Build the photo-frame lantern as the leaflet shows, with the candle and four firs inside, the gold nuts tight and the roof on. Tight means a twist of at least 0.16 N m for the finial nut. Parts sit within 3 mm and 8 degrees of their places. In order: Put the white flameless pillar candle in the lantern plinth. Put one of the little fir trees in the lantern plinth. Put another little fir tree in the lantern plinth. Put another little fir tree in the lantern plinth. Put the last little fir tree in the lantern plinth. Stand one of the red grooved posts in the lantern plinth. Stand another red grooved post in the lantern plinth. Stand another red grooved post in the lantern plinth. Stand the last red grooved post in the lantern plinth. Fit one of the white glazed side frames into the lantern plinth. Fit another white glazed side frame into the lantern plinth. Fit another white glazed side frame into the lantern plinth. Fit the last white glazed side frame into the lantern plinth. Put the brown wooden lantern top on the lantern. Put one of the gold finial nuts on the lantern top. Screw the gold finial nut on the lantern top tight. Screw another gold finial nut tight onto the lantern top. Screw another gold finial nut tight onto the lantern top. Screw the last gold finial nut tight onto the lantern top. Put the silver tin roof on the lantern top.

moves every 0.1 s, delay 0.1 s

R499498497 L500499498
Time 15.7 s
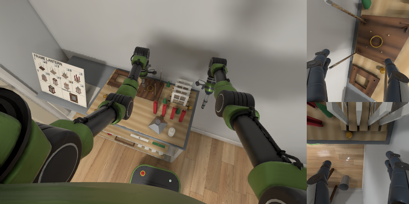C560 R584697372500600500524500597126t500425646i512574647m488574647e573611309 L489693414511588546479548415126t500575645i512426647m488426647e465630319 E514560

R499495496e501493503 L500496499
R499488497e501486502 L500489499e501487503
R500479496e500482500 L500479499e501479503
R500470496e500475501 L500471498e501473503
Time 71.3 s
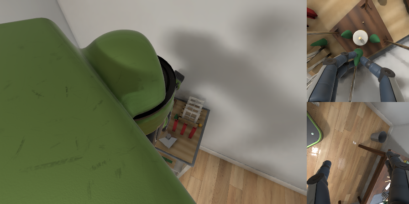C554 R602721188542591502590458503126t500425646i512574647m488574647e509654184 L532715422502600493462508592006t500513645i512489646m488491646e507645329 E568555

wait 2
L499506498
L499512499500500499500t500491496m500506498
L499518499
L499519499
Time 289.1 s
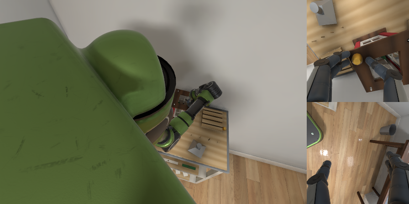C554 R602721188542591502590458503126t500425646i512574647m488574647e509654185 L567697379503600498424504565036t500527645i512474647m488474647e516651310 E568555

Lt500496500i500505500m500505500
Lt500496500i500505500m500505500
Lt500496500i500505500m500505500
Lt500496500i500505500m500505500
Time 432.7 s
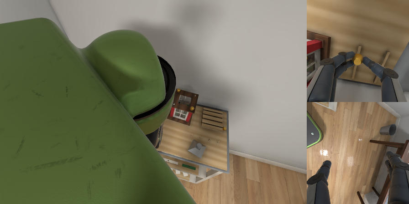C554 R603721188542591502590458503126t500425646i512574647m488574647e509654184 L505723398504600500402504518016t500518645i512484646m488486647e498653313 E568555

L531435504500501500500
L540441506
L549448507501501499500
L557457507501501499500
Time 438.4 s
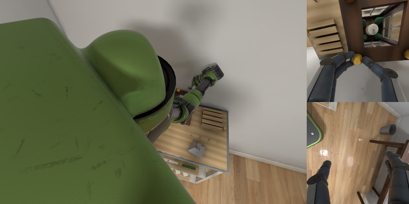C554 R602721187542591502591458503126t500425646i512574647m488574647e508653184 L576696407504600497421505562016t500518645i512484647m488485647e531634334 E568555

L500497502502583501500t500493498i500508497
L501498500502583500500
L501498499503574499500t500495498i500506498m500507497
L500497500503533499500t500498499i500502499m500502499
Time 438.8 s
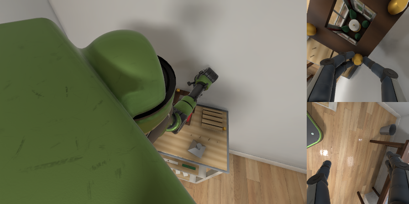C554 R602721188542591502590458503126t500425646i512574647m488574647e508653184 L576696408499600494498506600016t500519645i512484646m488486647e523642326 E568555

L498496501502485499500t500500499i500499500m500499500
L497495502501446500500t500501500i500497500m500497500
L497496501501427500500i500499500m500499500
L497497499501421500500t500501500i500498500m500500499
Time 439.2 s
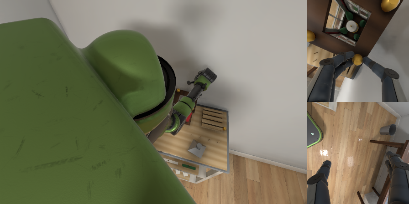C554 R602721188542591502590457503126t500425646i512574647m488574647e509654185 L576695408500600495488505599021t500520645i512483647m488482647e522643326 E568555

L497498498501419501500t500497500i500504500m500502499
L498499497501418501500i500505500
L499500497500422502500i500504500m500501500
L499499498500443502500t500501500i500501499m500502499
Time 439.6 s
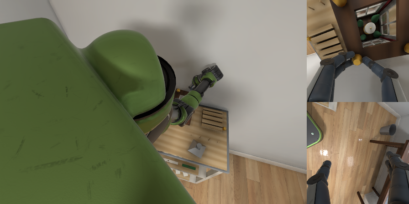C554 R602721188542591502590458503126t500425646i512574647m488574647e508654185 L576696407504600498417505555019t500519645i512484647m488481647e530636332 E568555

L498498498500471502500t500496499i500502499m500505499
L497497499500511501500t500493498i500505498m500507498
L497496501500544500500i500506498m500508498
L497496502500567500500t500493497i500508497m500509497
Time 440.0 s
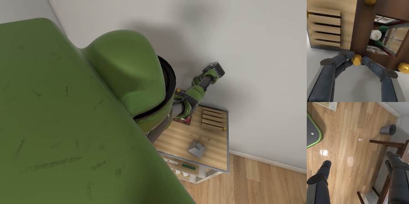C554 R602721188542591502590458503126t500425646i512574647m488574647e508653184 L575696407503600499405504530017t500517645i512484647m488482647e534629338 E568555

L499496502500577500500t500495498i500507498m500507498
L500497503501580500500t500496499i500506498
L502497502501581500500t500495498
L502498501502582499500t500494498i500506498m500508497
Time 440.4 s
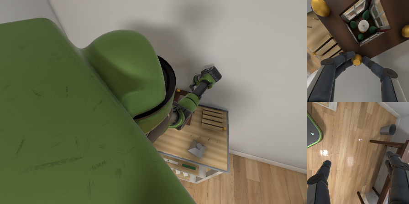C554 R602721188542591502590458503126t500425646i512574647m488574647e508653184 L576696408501600495456505589017t500518645i512485646m488482647e527639330 E568555

L503498499502574499500t500495498i500505498m500506498
L502498500502533499500t500498499i500501499m500502499
L500497500502485499500t500501500i500499500m500499500
L499497500501446499500t500502500i500497500m500497500
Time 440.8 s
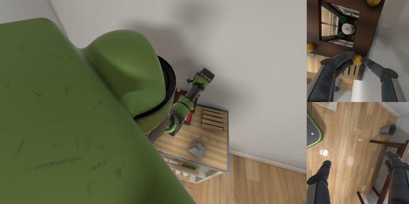C554 R602721188543590502590457503126t500425646i512574647m488574647e509654184 L577696408498600496519504598017t500518645i512485646m488482647e521644325 E568555

L498497499501427500500t500501500i500499500m500499500
L497498498501419500500t500502500i500498500m500498500
L496498498501417501500t500501501i500501500m500505500
L497499497501417501500i500501500m500506500
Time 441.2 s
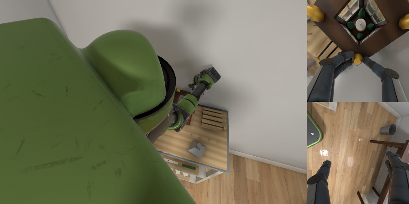C554 R602721188542591502590458503126t500425646i512574647m488574647e509654185 L576695408503600496449505586022t500520645i512483647m488480647e526640328 E568555

L498500497500421502500i500501500
L498500497500442502500t500497499i500502499m500501499
L497499498500470502500t500494498i500504499m500503498
L496498499500511501500t500491497i500506498m500506497
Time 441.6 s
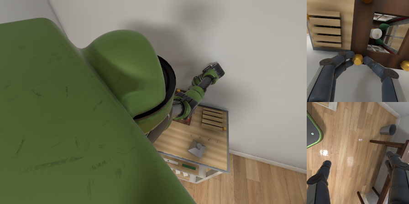C554 R602721188542591502590458503126t500425646i512574647m488574647e508654184 L576696407504600499403504525020t500521646i512484646m488483647e534630337 E568555

L496496500500544501500t500495498i500504499m500505498
L497496501500566500500t500496499i500505499m500506498
L498496502501576501500t500496499
L499496502501580500500t500495498i500506498m500507497
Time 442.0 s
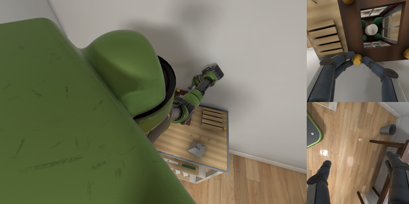C554 R602721187542591502590458503126t500425646i512574647m488574647e508653184 L575696407504600497422505562018t500519645i512484646m488483647e531634334 E568555

L501497502502582500500t500494498i500506498m500508497
L502498501502583500500i500507497
L502498500502575499500t500495498i500505498m500506498
L501497500502533499500t500498500i500501500m500502500
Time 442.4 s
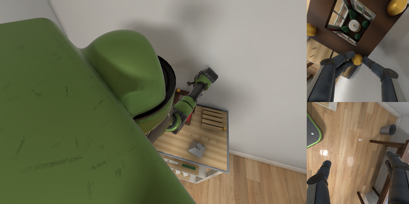C554 R602721188542591502590458503126t500425646i512574647m488574647e508654184 L576696408499600495498505600017t500519645i512485646m488484646e523642326 E568555

L500497501502485499500t500501500i500499500m500499500
L498497500501446500500t500502500i500497500m500497500
L497497500501427500500t500500499i500499500m500500499
L497498498501420500500t500501500i500499500m500499500
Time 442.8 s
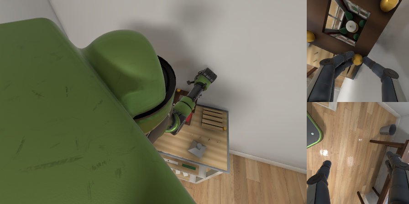C554 R602721188542591502590457503126t500425646i512574647m488574647e509654185 L576695408500600495489505599021t500520645i512483646m488481647e523643326 E568555

L496498498501417501500t500501501i500504500m500504500
L498499497501417501500t500501501i500501500m500501500
L499500497501421502500t500497499i500503499m500503499
L499500498500442502500t500493498i500504498m500505498
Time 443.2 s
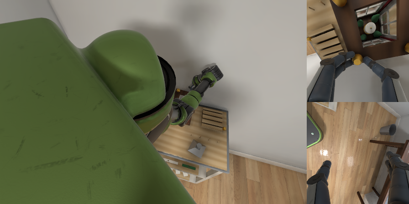C554 R602721188542591502590458503126t500425646i512574647m488574647e508654184 L576696407505600497417505555021t500521646i512484647m488482647e530636332 E568555

L498499498t500492497i500506498m500506498
Lt500494498i500504498m500504498
Li500505499m500505499
hold
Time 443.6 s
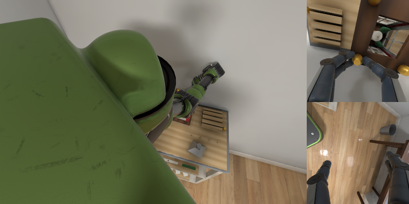C554 R602721187542591502590458503126t500425646i512574647m488574647e508653184 L576696407504600499402504519018t500519645i512485646m488483646e535628338 E568555

hold
Lm500506498
Lt500494498i500506498m500507498
L498498499500513500500
L496497500501536500500
L495496502501559500500
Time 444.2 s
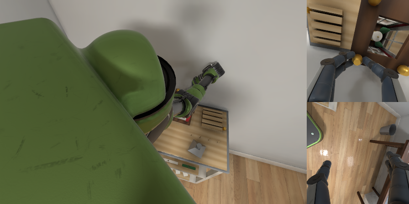C554 R602721187542591502590458503126t500425646i512574647m488574647e508653184 L576696407504600499402504521017t500519645i512485646m488483646e535628339 E568555

L496496503501573500500
L498497503501579500500
L500497503501581500500
L501498502502582500500
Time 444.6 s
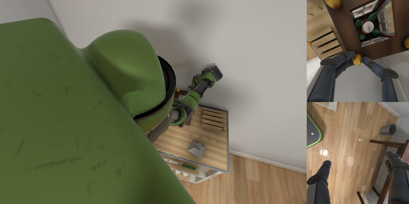C554 R602721188542591502590458503126t500425646i512574647m488574647e508653184 L575696408503600495437505578017t500518644i512485647m488483647e528637331 E568555

L502498500502582500500
L501498500503556499500t500497499i500503499m500503499
L500497501502509499500t500499500i500499500m500499500
L499497501502464499500t500501500i500498500m500498500
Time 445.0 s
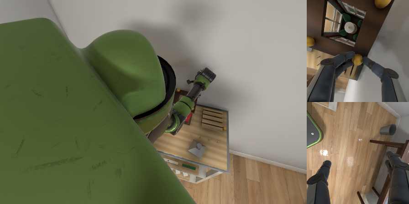C554 R602721188542591502590458503126t500425646i512574647m488574647e509654184 L576696408498600495516505599017t500519644i512485646m488483647e521644325 E568555

L498497500501435499500t500503500i500497500m500497500
L497498499501423500500t500501500i500499500m500500499
L496498498501419500500t500502500i500498500m500499500
L497499498501417501500t500497501i500505500m500505500
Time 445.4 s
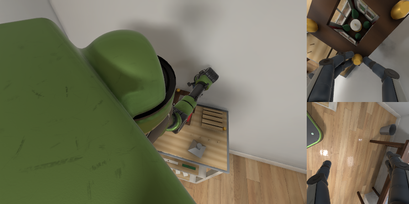C554 R602721188542591502590458503126t500425646i512574647m488574647e509654185 L576695408502600495468505595022t500521645i512482647m488481647e525641328 E568555

L499500497500417501500m500500501
L499500497500431502500i500504500m500499500
L499499498500455502500t500500499i500501499m500502499
L498498499500491502500t500496498i500503498m500505498
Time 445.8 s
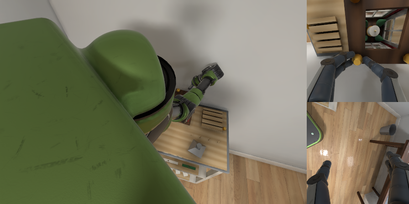C554 R602721188542591502590458503126t500425646i512574647m488574647e508654184 L576696407505600498407505537019t500519646i512485647m488481647e533631336 E568555

L497497500500528501500t500493497i500506498m500508498
L496496501500557500500t500492497i500508497
L497496502500573500500t500494499i500507498m500505499
L499496502501579500500t500496499i500506498m500504499
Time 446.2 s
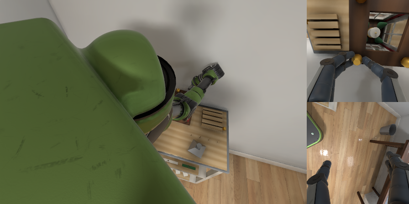C554 R602721188542591502590458503126t500425646i512574647m488574647e508654184 L575696407504600498411504545017t500518644i512484647m488483646e532632335 E568555

L501497503501581500500t500496499i500507498m500505498
L502498501502582500500t500495498m500506498
L502499500502582500500t500494498m500507498
L502498500502556499500t500497499i500504499m500503499
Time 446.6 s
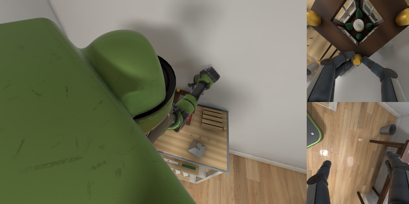C554 R602721188542591502590458503126t500425646i512574647m488574647e508653184 L576696408500600495476505597017t500518645i512485647m488482647e524641327 E568555

L500498501502508499500t500499500i500499500m500499500
L499497500501463499500t500501500i500498500m500498500
L498497500501434499500t500503500i500497500m500497500
L498498498501422500500t500501500i500499500m500500499
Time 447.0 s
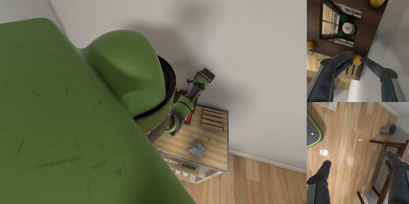C554 R602721188542591502590457503126t500425646i512574647m488574647e509654184 L576696408499600496508504600019t500518645i512484647m488481647e522643325 E568555

L497498498501418500500t500502500i500498500m500499500
L497499497501417501500t500496501i500501500m500505500
L498500497500417501500
L499500497500431502500m500505500
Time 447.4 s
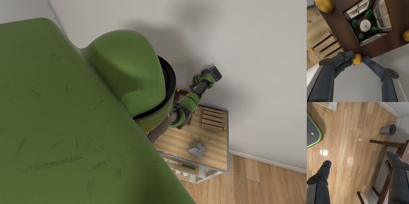C554 R602721188542591502590458503126t500425646i512574647m488574647e508654184 L576696408504600497431505572022t500520645i512482647m488480647e529637331 E568555

L498499497500455502500t500498499i500502499m500501499
L498498497500491502500t500495497i500505498m500503498
L496497499500529501500t500492496i500507498m500506498
L497496500500557500500i500506498
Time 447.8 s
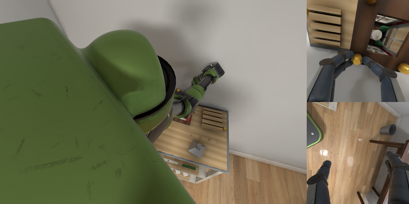C554 R602721187542591502590458503126t500425646i512574647m488574647e508653184 L576696407504600499403504522019t500518646i512483647m488482647e535629338 E568555

L498496501500573500500t500494498m500506498
L499496502501579500500t500494498
L500497502501582500500t500493498i500507498m500507498
L501497501502582500500t500492497
